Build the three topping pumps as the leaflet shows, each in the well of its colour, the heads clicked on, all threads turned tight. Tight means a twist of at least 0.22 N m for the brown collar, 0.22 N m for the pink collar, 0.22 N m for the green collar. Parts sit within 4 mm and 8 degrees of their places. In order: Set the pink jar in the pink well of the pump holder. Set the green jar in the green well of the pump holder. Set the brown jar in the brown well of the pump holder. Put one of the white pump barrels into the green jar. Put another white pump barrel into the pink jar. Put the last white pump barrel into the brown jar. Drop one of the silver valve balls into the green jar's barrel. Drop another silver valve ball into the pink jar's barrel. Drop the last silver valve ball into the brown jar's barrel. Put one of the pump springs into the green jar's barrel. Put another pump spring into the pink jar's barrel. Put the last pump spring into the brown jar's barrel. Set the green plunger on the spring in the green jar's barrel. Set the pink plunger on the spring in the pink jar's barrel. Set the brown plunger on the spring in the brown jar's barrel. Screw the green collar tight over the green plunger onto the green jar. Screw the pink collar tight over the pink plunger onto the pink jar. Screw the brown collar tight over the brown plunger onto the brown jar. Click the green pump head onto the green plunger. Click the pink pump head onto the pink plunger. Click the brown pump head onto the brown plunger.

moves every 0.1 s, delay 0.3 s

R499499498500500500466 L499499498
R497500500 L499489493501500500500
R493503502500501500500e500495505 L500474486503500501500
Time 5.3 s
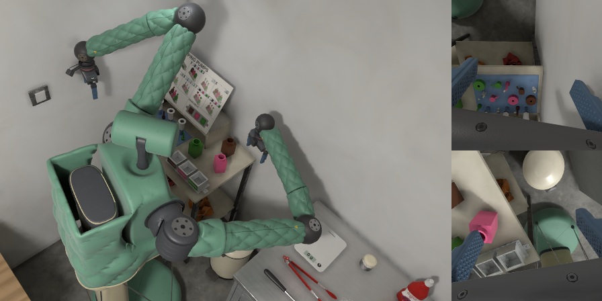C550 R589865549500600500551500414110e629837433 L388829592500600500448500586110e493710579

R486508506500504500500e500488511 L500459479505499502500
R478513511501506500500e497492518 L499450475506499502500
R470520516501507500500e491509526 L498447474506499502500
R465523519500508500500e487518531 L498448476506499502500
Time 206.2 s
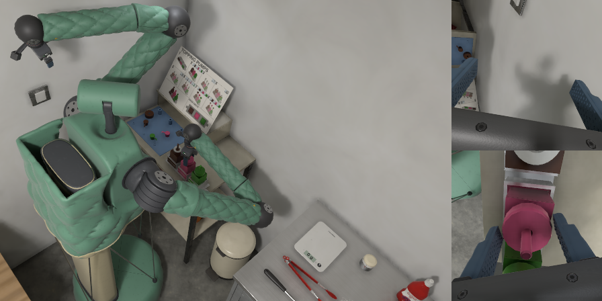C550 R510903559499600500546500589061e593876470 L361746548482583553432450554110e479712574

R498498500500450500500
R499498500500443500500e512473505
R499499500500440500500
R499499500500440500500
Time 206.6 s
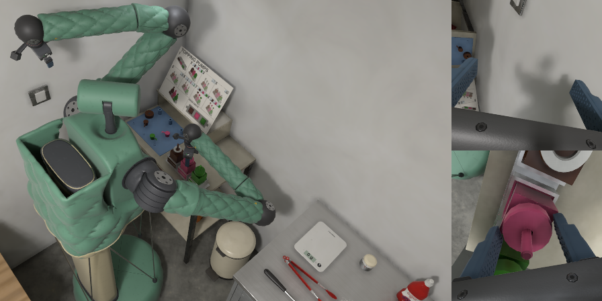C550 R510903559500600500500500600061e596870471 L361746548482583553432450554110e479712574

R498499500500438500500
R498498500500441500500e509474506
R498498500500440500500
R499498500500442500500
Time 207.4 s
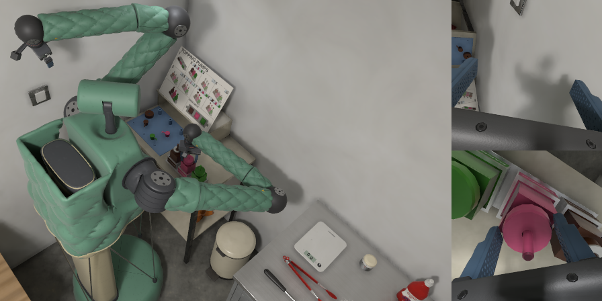C550 R510903559500600500401500487061e603850476 L361746548482583553432450554110e479712574

R498499500500442500500
R499498500500442500500
R499498501500443500500e504478505
R498498500500442500500
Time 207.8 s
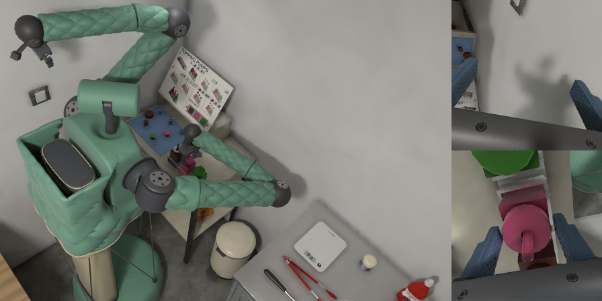C550 R510903559500600500444500417061e605841478 L361746548482583553432450554110e479712574

R498499500500442500500
R498499500500442500500
R499499500500442500500e502479505
R499498500500441500500
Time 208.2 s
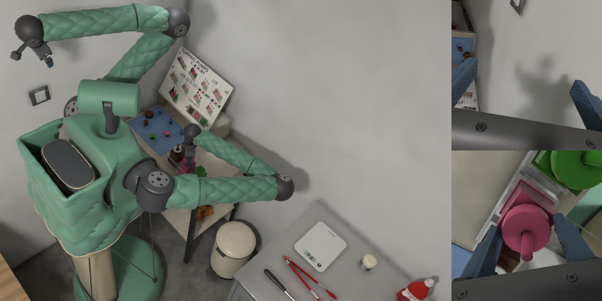C550 R510903559500600500523500403061e606833481 L361746548482583553432450554110e479712574

R499498500500443500500
R498499500500442500500
R499499500500443499500
R498499500500441499500e501481506
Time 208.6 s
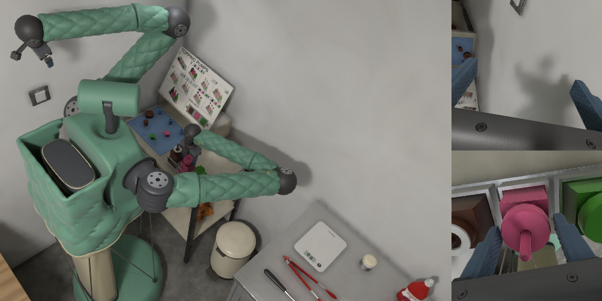C550 R510903559500600500588501452061e607824483 L361746548482583553432450554110e479712574

R498498500500450500500
R498498500500461500487
R499499500500475500500
hold
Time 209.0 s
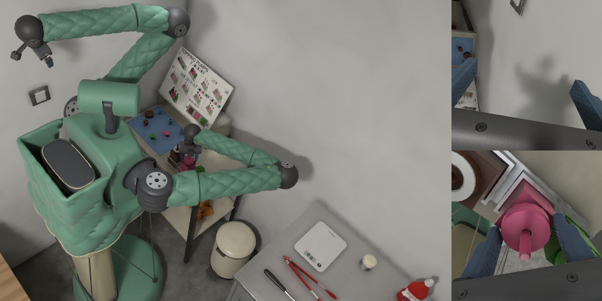C550 R510903559500600500596500528061e606817486 L361746548482583553432450554110e479712574

R499499500500497500500
hold
R499500500500508500493
R498500500500522500504
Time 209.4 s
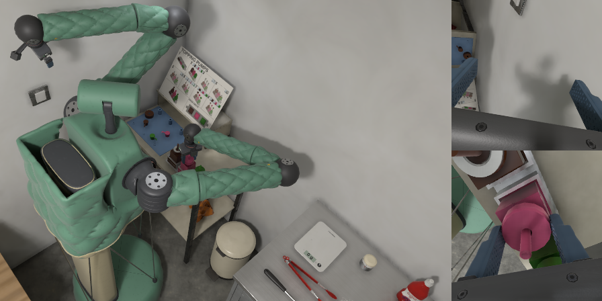C550 R510903559500600500587500549054e606815486 L361746547482583553432450554110e479712574

R498500500499536500500e500512497
R498500500499548500500
R499500500500555500500
R499500500500557500500e500519493
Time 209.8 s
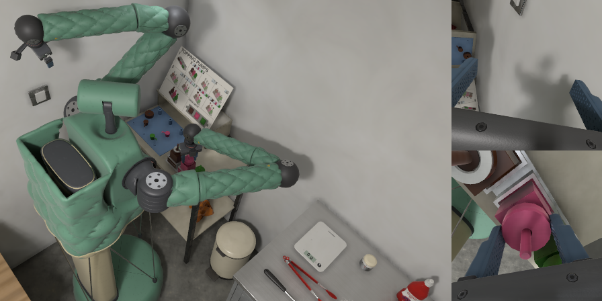C550 R510903559500600500597500524054e606818486 L361746548482583553432450554110e479712574

R499500500500557500500
R499500500500558500500
R499500500500559500500
R499500500500557500500e499518493
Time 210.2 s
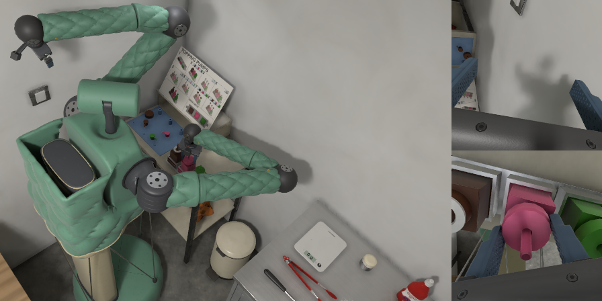C550 R510903559500600500585500448054e606825484 L361746547482583553432450554110e479712574

R499500500500557500500
R499500500500557500500
R499500500500557500500
R499500500500558500500
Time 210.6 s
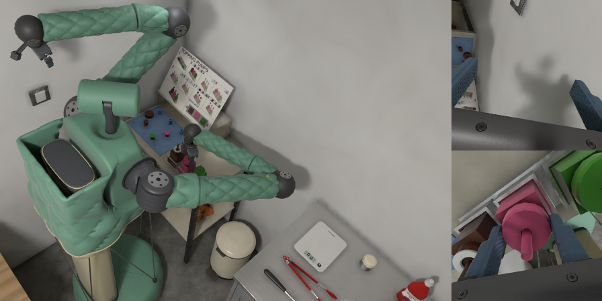C550 R510903559500600500519500402054e606833481 L361745548482583553432450554110e479712574

R499500500500558500500e497520493
R499500500500557500500
R499500500500558500500
R499500500500557500500
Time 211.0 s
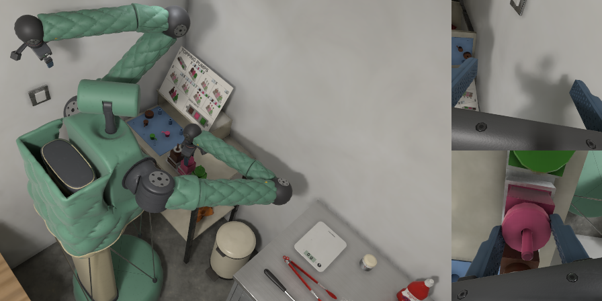C550 R510903559500600500442500419054e605841478 L361746547482583553432450554110e479712574

R499500499500557500500e495520493
R498500499500557500500
R498501500499558500500
R498501500499557500500
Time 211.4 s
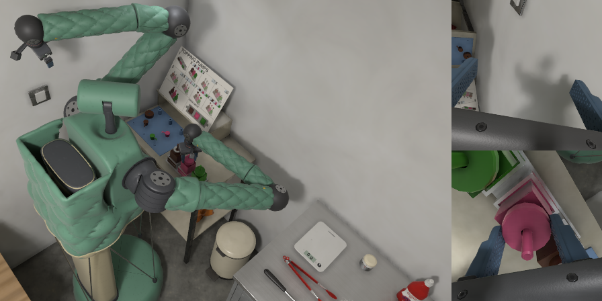C550 R510903559499600500401499486054e603850476 L361745548482583553432450554110e479712574

R499500500500549500500
R499500499500538500500
R499500499500524500500
R499500500500513500500
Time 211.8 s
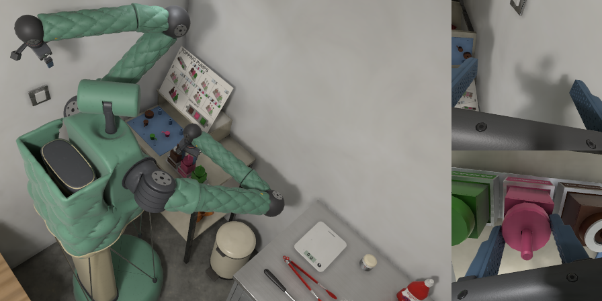C550 R510903559500600500420500560054e600859473 L361746548482583553432450554110e479712574

hold
hold
R499500500500512499500e499502500
R498500500500522499500
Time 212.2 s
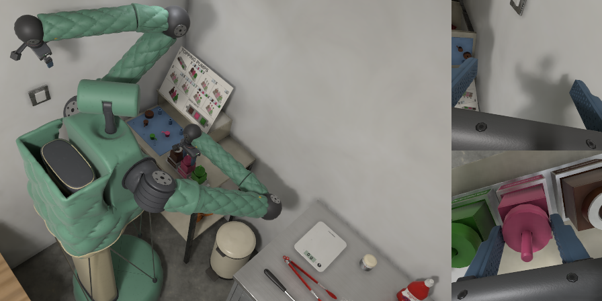C550 R510903559499600500434499575055e599862473 L361746547482583553432450554110e479712574

R498500500500518500500
hold
R499499500500503500500
hold
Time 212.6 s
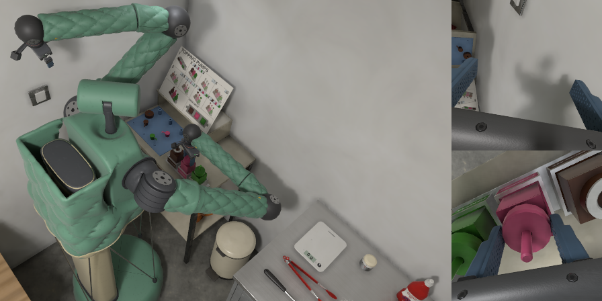C550 R510904559500600500450500586054e598864473 L361746548482583553432450554110e479712574

R499499500500502500510
hold
hold
hold
R498498500
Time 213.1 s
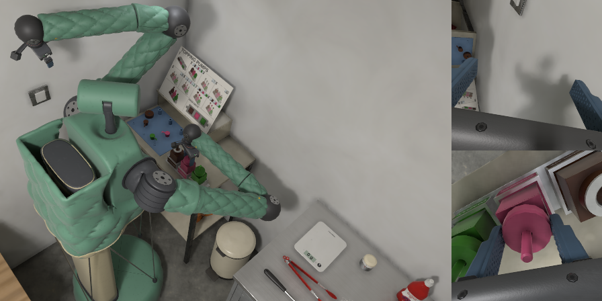C550 R510904559500600500451500587064e598864472 L361746548482583553432450554110e479712574

R498492500
R498484500
R498472502500498499500e507479511
R496462505500494499500e512459519
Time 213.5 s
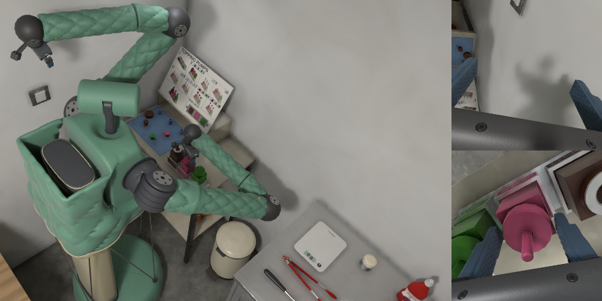C550 R510903559499600500452500588064e598864472 L361746547482583553432450554110e479712574

R491461512500483500500e508458528
R486468520500472500500e502468533
R482484527499462500500
R480497530499457500500
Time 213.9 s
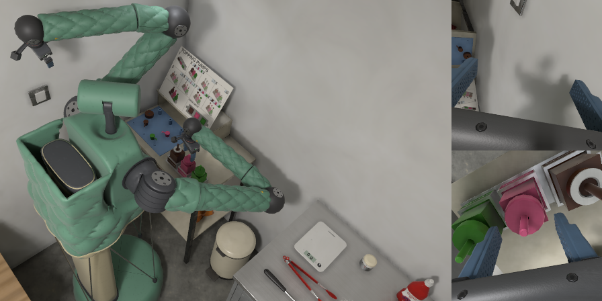C550 R508889561500600501443500582064e602851480 L361745547482583553432450554110e479712574

R479507531500455500500
R479509532501455500500
R480510532501455500500
R480510531500455500500
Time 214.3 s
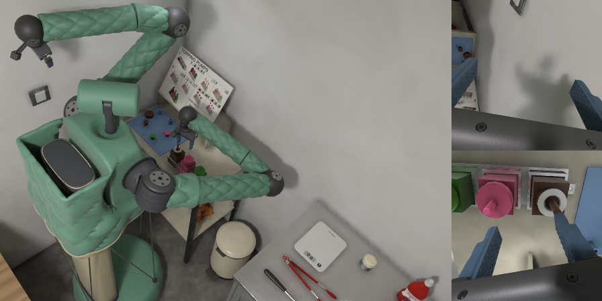C550 R501887573500600499407500536064e598845496 L361746548482583553432450554110e479712574

R479511531500455500500
R479510532500454500500
R480510531501454500500
R480510531501455501500
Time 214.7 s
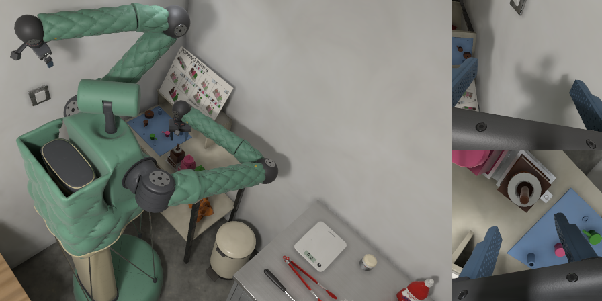C550 R492892586500600499404500472064e591843511 L361746548482583553432450554110e479712574

R480511531500454500500
R480510531500454500500
R479510531501454500500
R480510531501455500500
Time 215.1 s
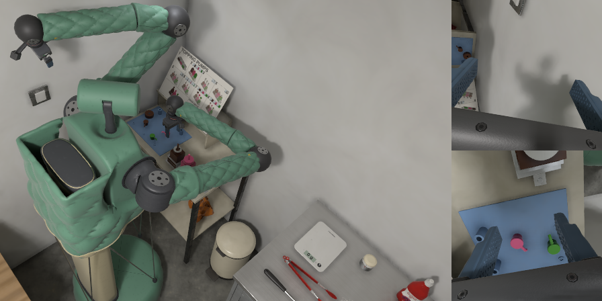C550 R484897599500600499440500420064e584840524 L361746548482583553432450554110e479712574

R481510531501454500500
R481510531500454500500
R481510530500455500500
R479510530500454501500
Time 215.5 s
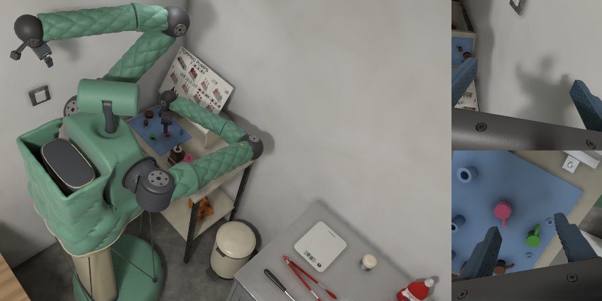C550 R475902613500600500503500400064e574836537 L361746548482583553432450554110e479712574

R480510529501455501500
R481510530501455500500
R481510531501454500500
R481510531500454500500
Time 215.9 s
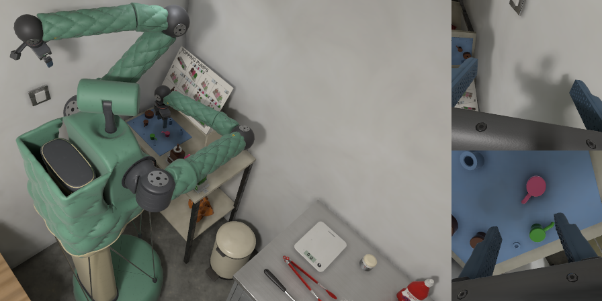C550 R467907625500600499562500422064e564834548 L360746548482583553432450554110e479712574

R480510531500453500500
R480510530501454500500
R480510530501454500500
R482509529501456500500
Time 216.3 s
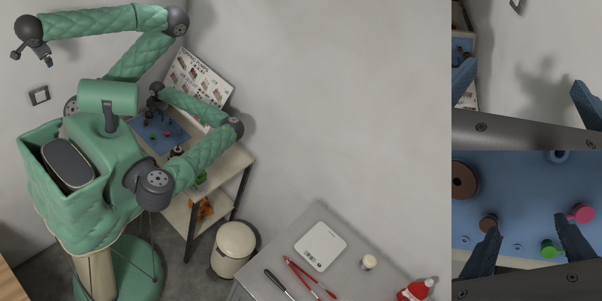C550 R459911639500600499597500476064e551833558 L360746548482583553432450554110e479712574

R483508526501461500500
R487507521501468500500
R491504514500477500500
R494501508500486500500
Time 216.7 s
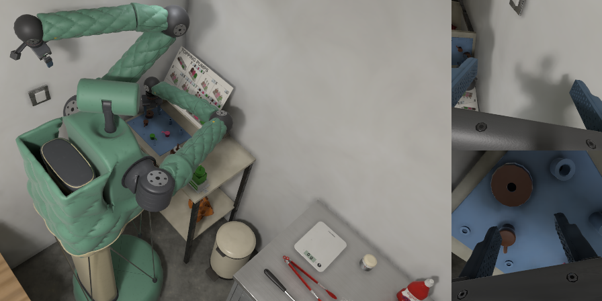C550 R451916651500600500593500538064e538833565 L360746548482583553432450554110e479712573

R497499503501493500500
hold
hold
hold
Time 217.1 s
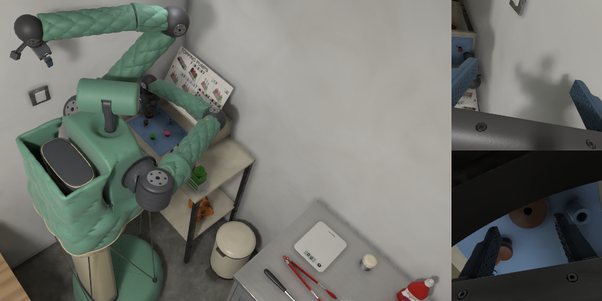C550 R448918656500600500581500559064e533833568 L361746548482583553432450554110e480712573

R499503502
R498509505
R498516504
R499520501
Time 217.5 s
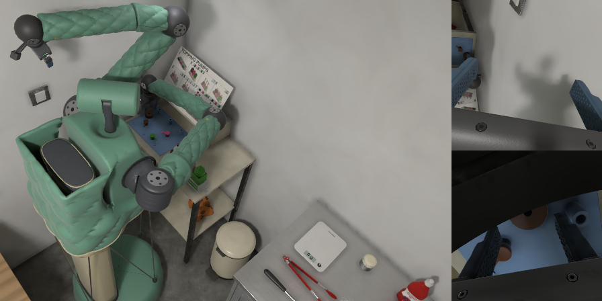C550 R448918656500600500581500559064e533833568 L361746548482583553432450554110e480712573

R500519499
R500512498
R500504498
hold
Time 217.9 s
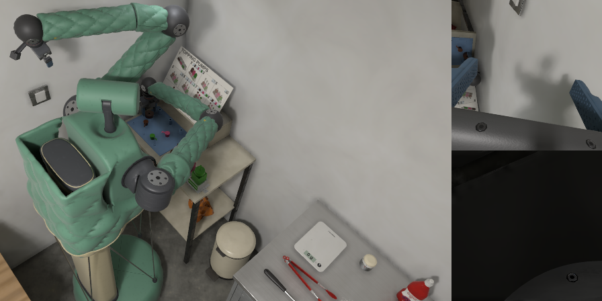C550 R447926658500600500581500559064e530838568 L360746548482583553432450554110e480712573

R500499499
R500499499500500500483
hold
hold
hold
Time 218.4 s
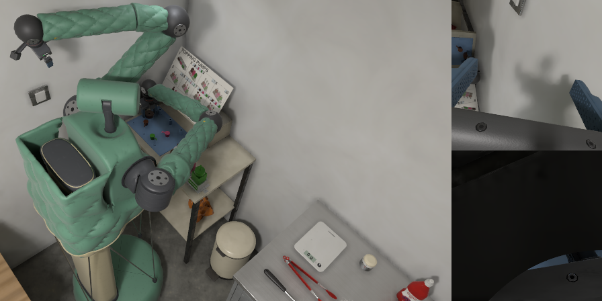C550 R447928658500600500581500559064e530839568 L361746548482583553432450554110e480712573

R500494499
R500488498
R504480492500500500490e508498497
R509474482e520492492
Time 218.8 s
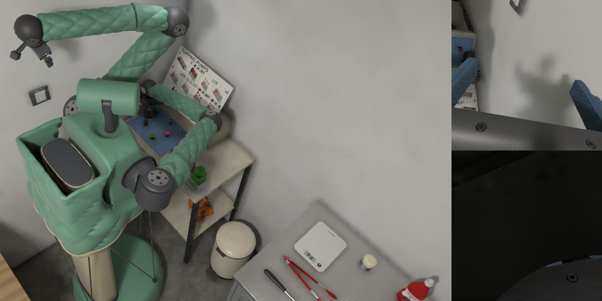C550 R447928658500600500581500559054e530838568 L361746548482583553432450554110e480712573

R516472470500501500500
R522472459500502500500
R524476453
R526476450499501501500
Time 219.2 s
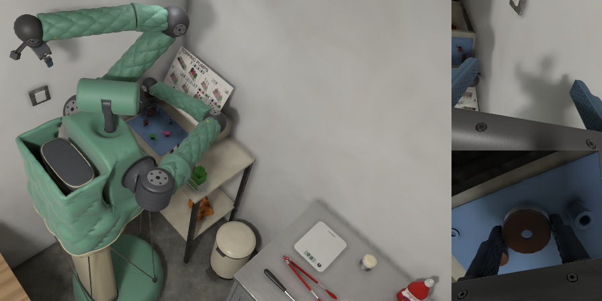C550 R451919651500600500581499558054e538834565 L360746548482583553432450554110e480712573

R525477450499502500500
R526477450499502500500
R525478451
R527477450499501500500
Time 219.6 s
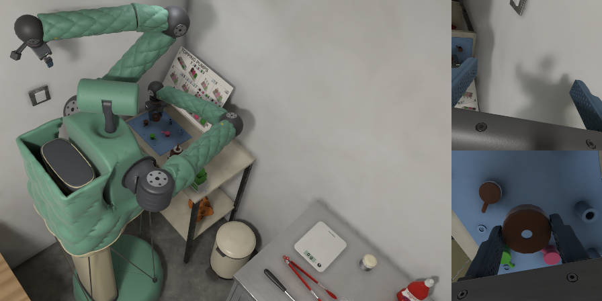C550 R460910635500600501582500557054e552828558 L361746548482583553432450554110e480712573

R525477450499502500500
R526476450
R526477450500502500500
R526477450
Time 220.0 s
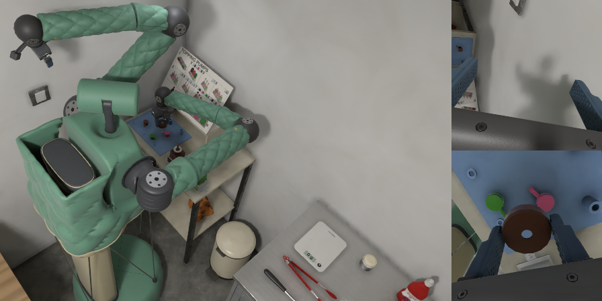C550 R473900613500600500584500554054e573820542 L361746548482583553432450554110e479712574

R525478452499501500500
R523479455499501500500
R520482461499501500500
R516485469499501500500
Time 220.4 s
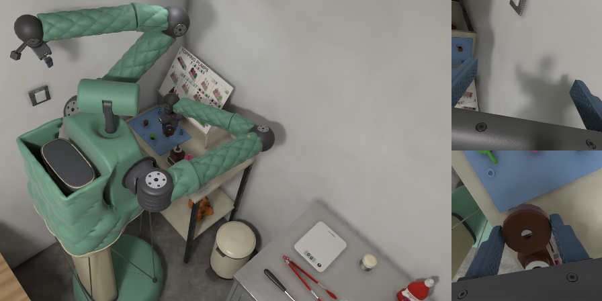C550 R484891593500600501585500553054e587813526 L361746548482583553432450554110e479712574

R510491479499501500500
R505497488
R501500495
hold
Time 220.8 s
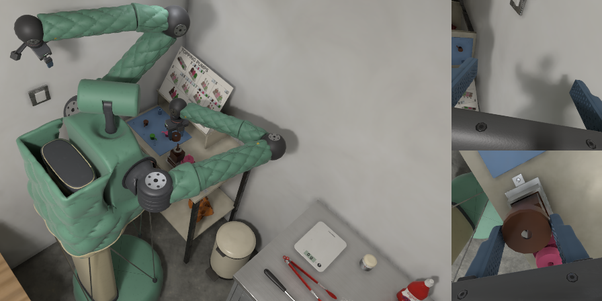C550 R492885580500600500586500551054e595809514 L361746548482583553432450554110e479712574

hold
hold
hold
hold
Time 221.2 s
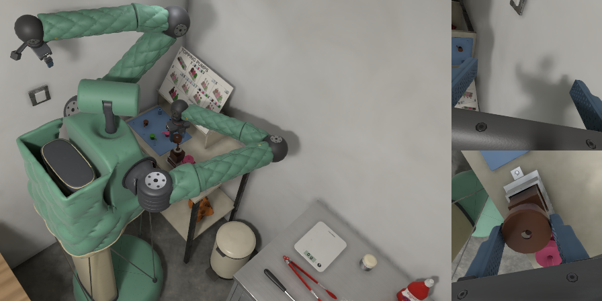C550 R492886579500600500586500551054e596810512 L361746548482583553432450554110e479712574

hold
R498499500
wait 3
R501501495
R503504491
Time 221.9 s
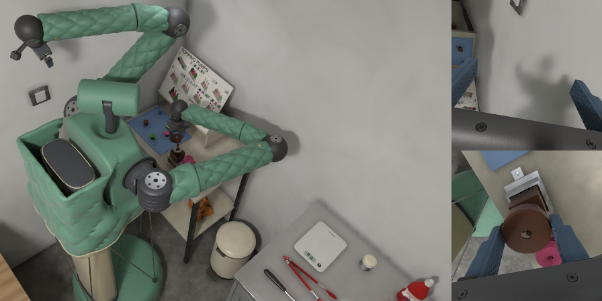C550 R492886579500600500586500551054e595810513 L361746548482583553432450554110e479712574

R505508488
R505511489
R503513492
R500514497
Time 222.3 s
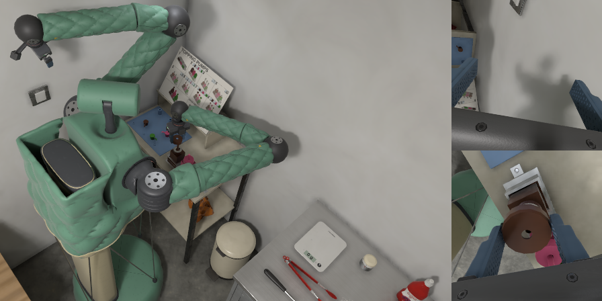C550 R493888577500600500586500551054e597811510 L361746548482583553432450554110e479712574

R499514499
R499514500
R499512500
R499509499500502500500
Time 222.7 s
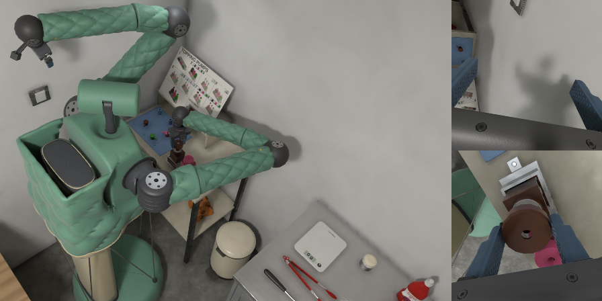C550 R494894575500600500586500551054e597815509 L361746548482583553432450554110e479712574

R499506499500512500500
R499505500500524500500
R499503500500539500500
R499502500500550500500
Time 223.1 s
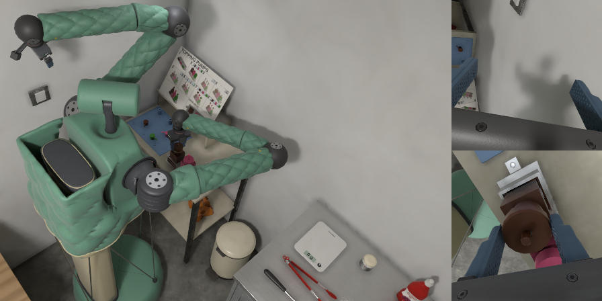C550 R494898575500600500589500546054e597818509 L361746548482583553432450554110e479712574

R499501499500557499500
R499501499500558499500
R499500500500558500500
R499501500501558500500
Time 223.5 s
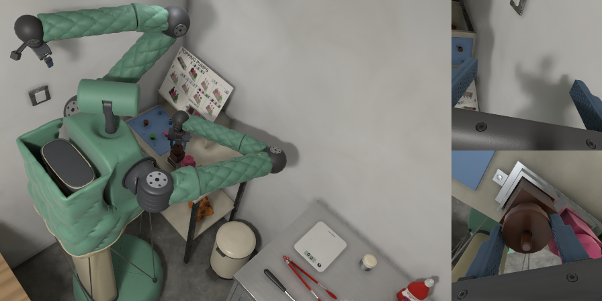C550 R494900575500600500598500481054e597825507 L361746548482583553432450554110e479712574

R500501499500557500500e500520492
R499501499500558500500
R499500500500558500500
R498501500500558500500
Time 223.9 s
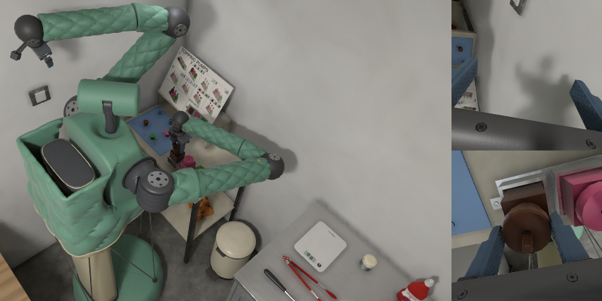C550 R494901575500600500552500415054e597834505 L361746548482583553432450554110e479712574

R499502499500557500500
R499503499500558500500
R499503500500558500500e496523493
R499501500500556499500
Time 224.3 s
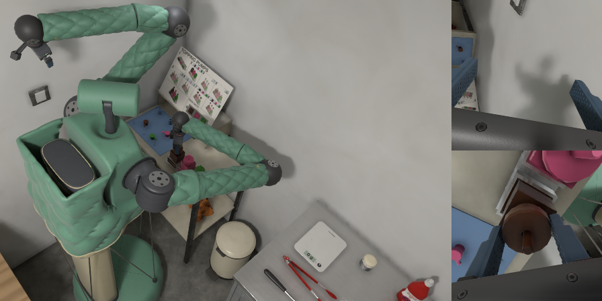C550 R494901575500600500473500404054e596843502 L361746548482583553432450554110e479712574

R498500499500557499500
R498500499500557500500
R498500499500556500500
R499500499499556500500
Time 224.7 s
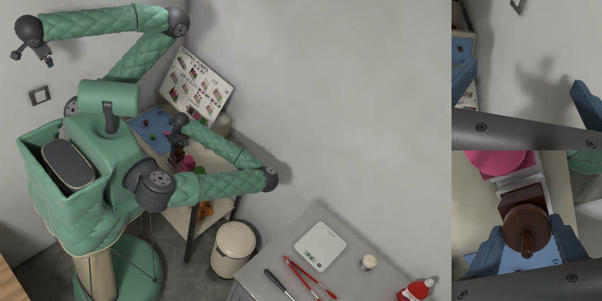C550 R495902575500600500417500445054e595850500 L361746548482583553432450554110e479712574

R499500499499557500500
R498500499500556501500
R498500499500556500500
R498500499500556500500
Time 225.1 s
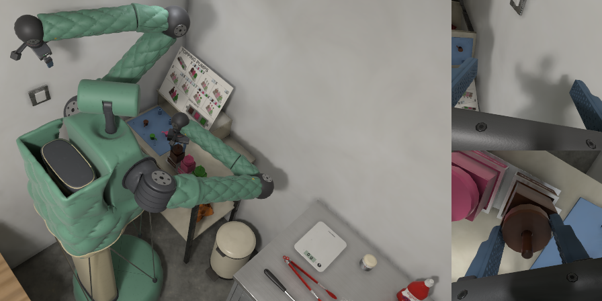C550 R495902575500600500405500532054e591863497 L361746548482583553432450554110e479712574

R498500500499555500500e488525494
R498500500499556501500
R498500499500551500500e491518495
R499500499500540500500e502497500
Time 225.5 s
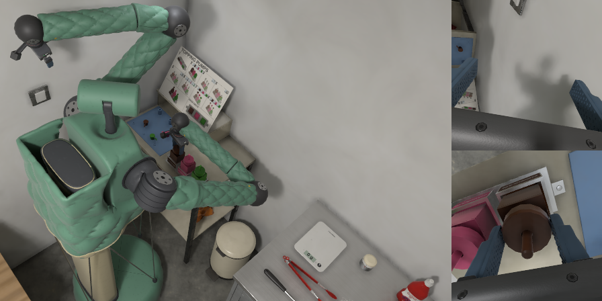C550 R495902575500600500457500590054e586874494 L361746548482583553432450554110e479712574

R499500499500527500500e509484502
R499500499499513500500
hold
hold
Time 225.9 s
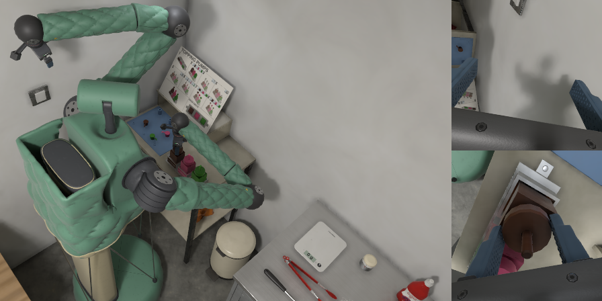C550 R494902575500600501511499599054e584878494 L361746548482583553432450554110e479712574

R499500499500500500510
R499500499500500500507
hold
hold
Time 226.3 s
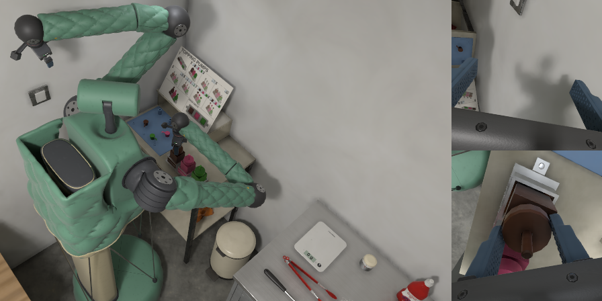C550 R495902575500600501518499598058e586875494 L361746548482583553432450554110e479712574

R499498500499498500500e504494501
R498498500500488500500e513473506
R499498501500474500500e516464508
R499498501500460500500
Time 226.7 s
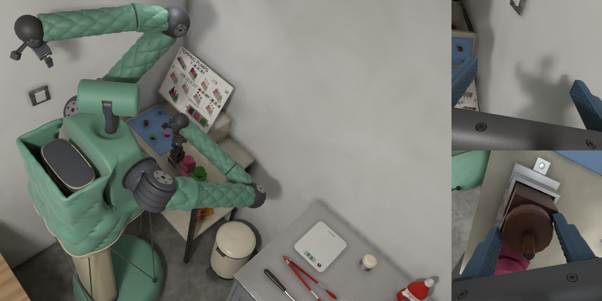C550 R494903575500600500518500598061e586875494 L361746548482583553432450554110e479712574

R499499500500449500500
R499499499500444500500
R499499499500442500500e509472505
R499499499500442500500
